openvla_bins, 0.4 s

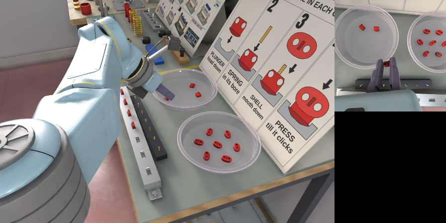R 2 -40 620, 62 44 66, 51 41 -75, 15. Base. Camera 445, -2 -75 -66

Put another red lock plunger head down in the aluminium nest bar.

104 151 97 158 166 102 18 128 128 128
